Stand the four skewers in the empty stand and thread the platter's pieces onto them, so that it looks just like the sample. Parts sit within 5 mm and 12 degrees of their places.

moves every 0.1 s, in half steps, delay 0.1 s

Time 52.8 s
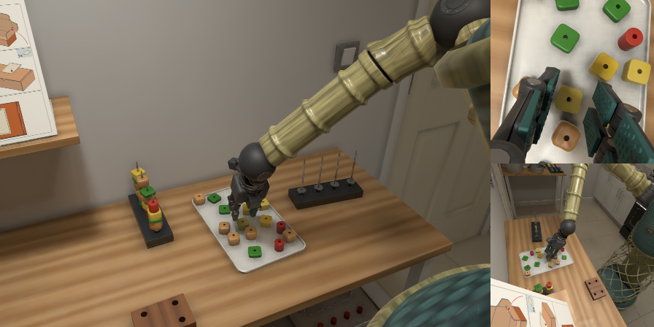C534 R500686474486591540594500533038e594550435

R500512502
R502526502500498500500
R502542502
R500548502
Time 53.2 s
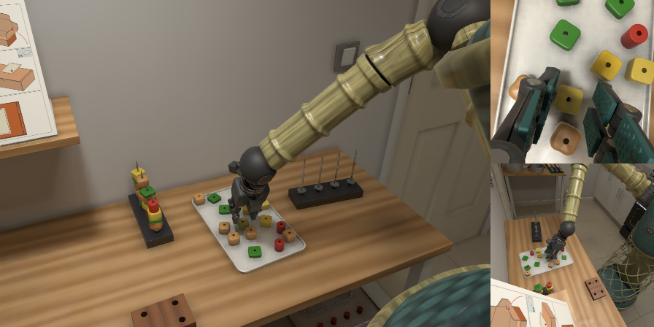C534 R500691474486591540594500534038e592553437

R500540500
R500520500
hold
R500500498
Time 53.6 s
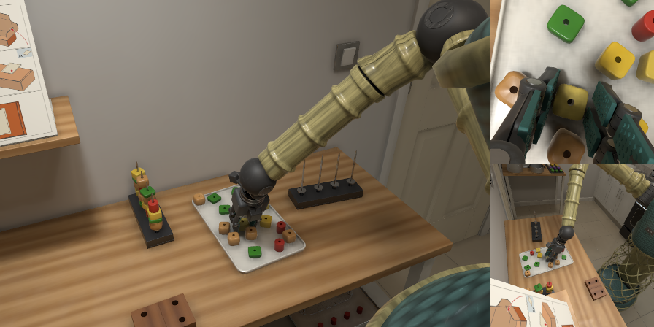C534 R501697474486591540594500534038e590556438

hold
hold
R500500500500500500490
hold
hold
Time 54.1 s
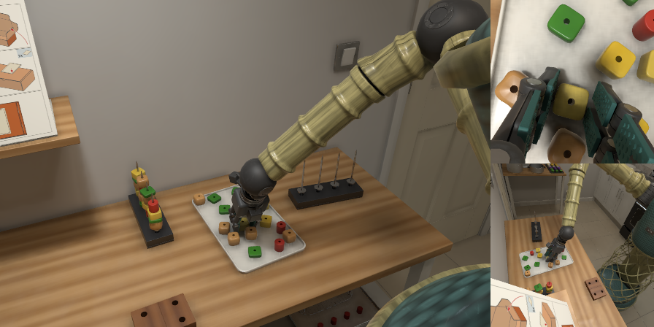C534 R500697474486591540594500534031e590557438

hold
R500496498
R500478498
R502456502e518474488
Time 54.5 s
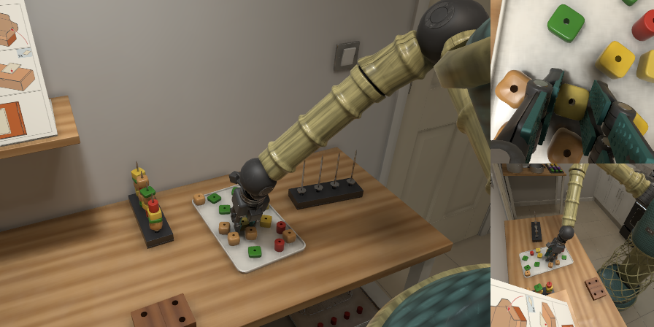C534 R500695474486591540594500534030e591555438

R516430507e537462482
R532414516e559452476
R554416526500502500500e575454475
R570426533e585464475
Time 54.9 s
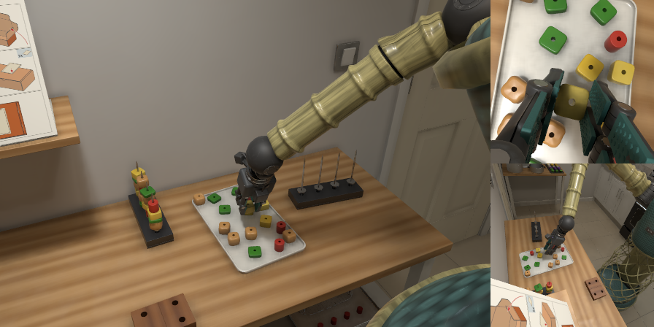C534 R507679478486591540594500533030e603546433

R577430540e591472474
R579434542e591478474
R579436540500502498500e589484474
R581438539e588490473
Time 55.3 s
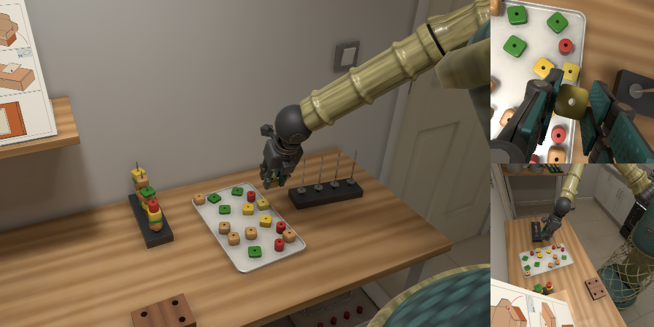C534 R524664486486591540595500533030e623541428

R584446543e588498473
R588454546500502500500e587506475
R593470547e583514478
R595484549502502500500e578522481
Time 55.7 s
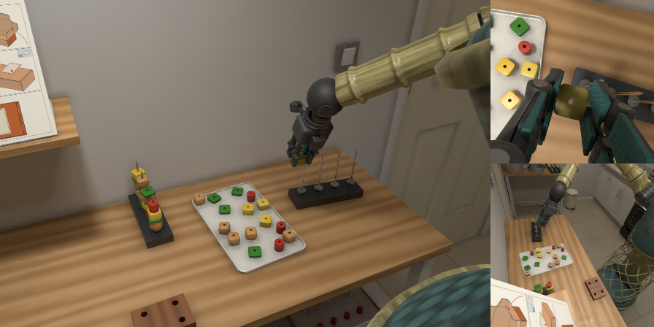C534 R543654496486591540595500532030e642542422

R597494548e574528481
R597496550e570530482
R597498550500502498500e566532483
R595498547e562534484
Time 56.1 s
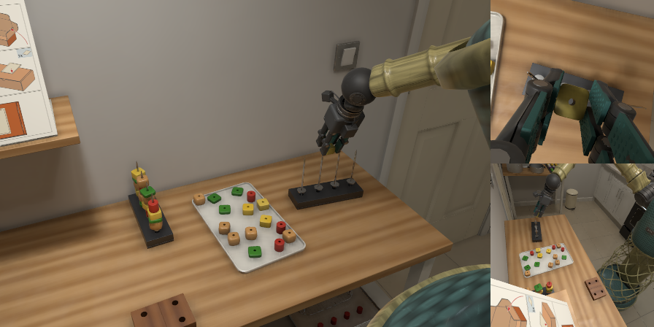C534 R564654507487591540595500531030e658549418

R588498544e556532483
R577498538502502500500e544528485
R552498526e529518490
R532498516e517510495
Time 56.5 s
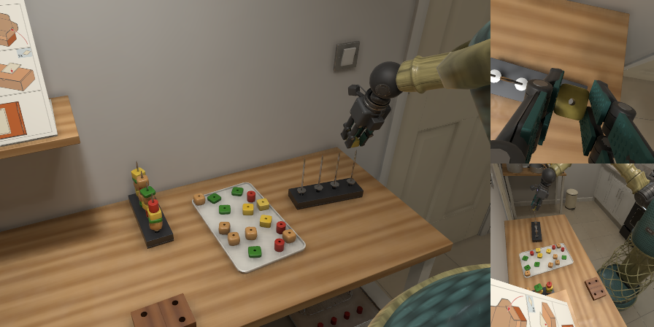C534 R581653516487591540595500530030e669555415

R513498506e506504499
hold
R498498498500502500500
hold
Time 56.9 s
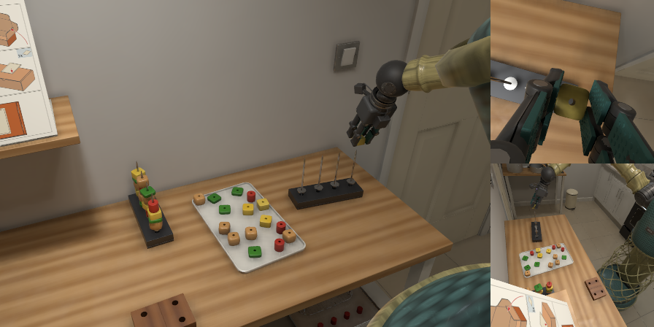C534 R583653517487591540596500530030e669556415

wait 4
R498498498
hold
hold
hold
R500516498
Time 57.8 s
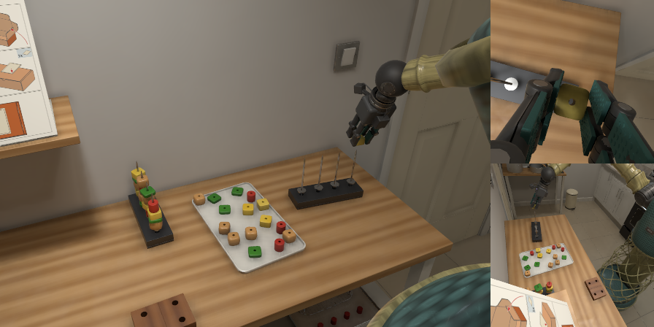C534 R582653517487591540596500529030e669556415

R502532498
R502532500
R500522500
R500522498e497510507
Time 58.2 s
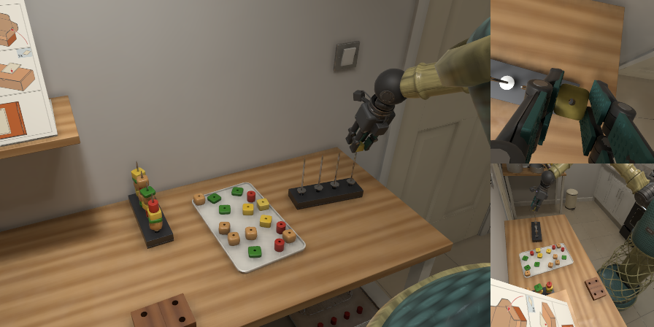C534 R583660517487591540596500529030e668557416

R498530498e496514509
R498546498e491516514
R498560500e487518519
R500568498e484520522
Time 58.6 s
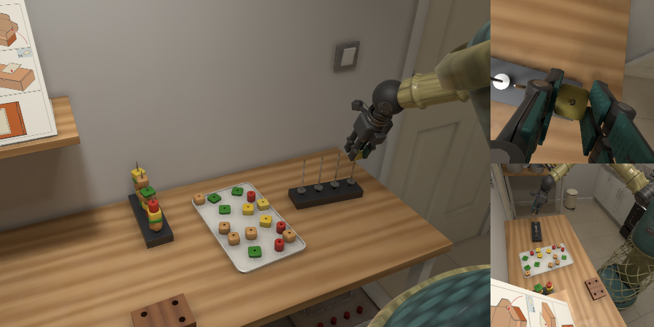C534 R583669517488591540596500529030e666560419

R500568498e482520522
R500566498e482522522
R500564498e482522522
R500544498e489516514
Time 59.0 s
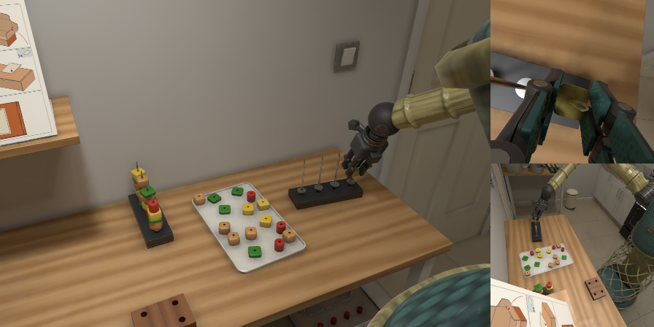C534 R583684516488591540596500529030e662565424

R500520498
R500504498
hold
hold
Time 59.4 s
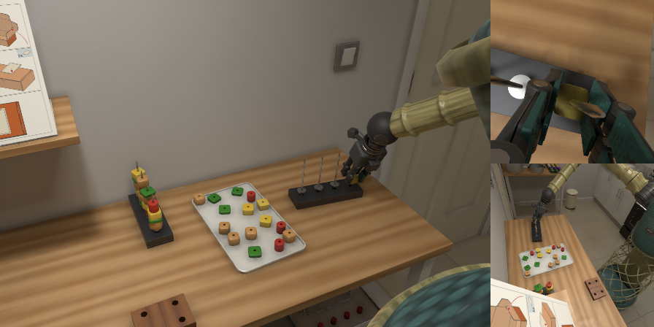C534 R583687516487591540596500529030e661566425

R498498498500500500506
R500498498
hold
hold
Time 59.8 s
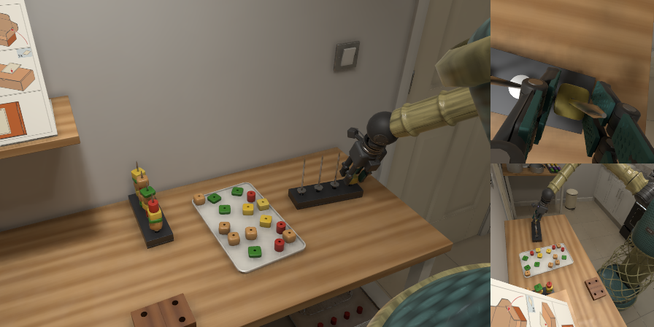C534 R583687516487591540596500529036e662566425

R498488500
R498470500
R500442498
R499412496e525472471
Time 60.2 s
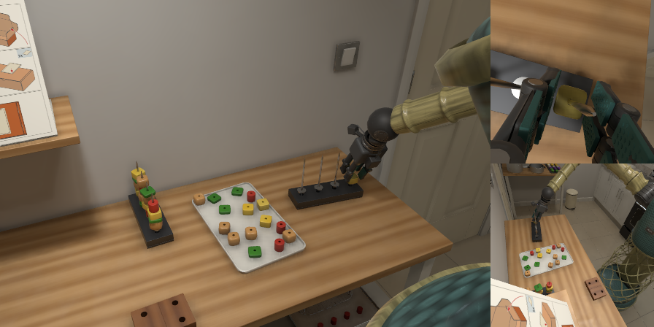C534 R583681517487591540596500529036e663563423

R498394498e526472468
R496390499498498498500e521472471
R473406497493496497500e497468486
R437430492491494496500e461466508
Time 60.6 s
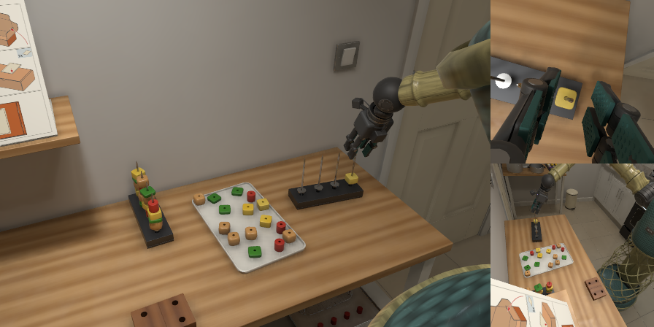C534 R581659516487591539595500531036e667557417

R408460487489492494500e430466526
R393484484487492494500e414474537
R389494483487492494500e408482540
R391500485487492494500e408488538
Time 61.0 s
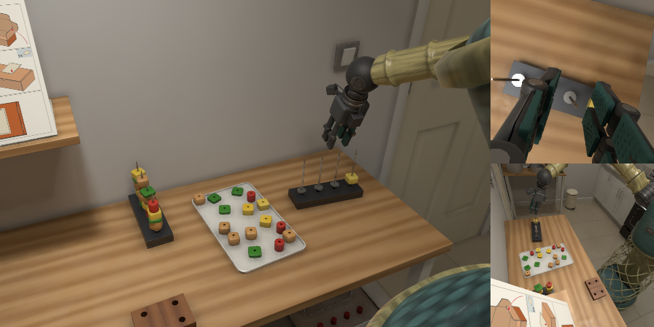C534 R560654513489595529593499536036e650551424

R393502484487492496500e407494536
R391502485487490496500e408498532
R393510484487490496500e407506533
R397526484487492494500e405516535
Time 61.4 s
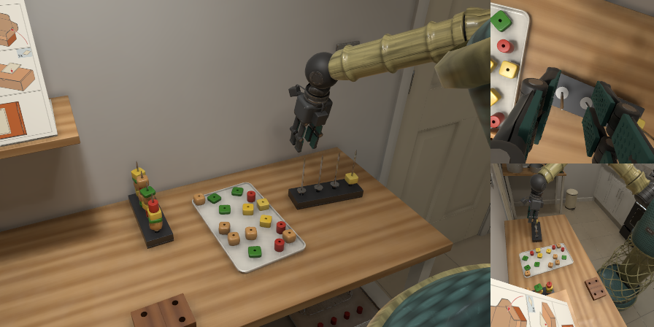C534 R537655510491598519591500542036e629550431

R407548486489492494500e409528534
R420568489489492494500e415542535
R433580491489492494500
R437586492489492494500
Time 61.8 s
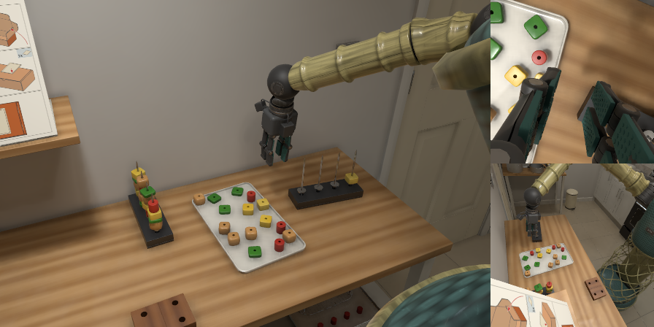C534 R519669507496600509588499548036e609558439

R441584491489492496500
R447576490489492496500e437558522
R460558494493494495500e452548515
R475538495495496497500
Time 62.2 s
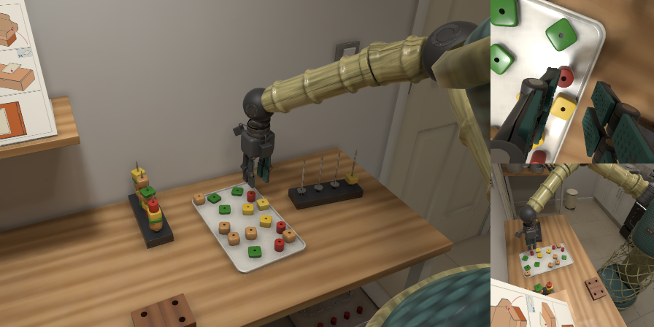C534 R507685505500600501585500552036e594570444

R487518496
R493506497
hold
hold
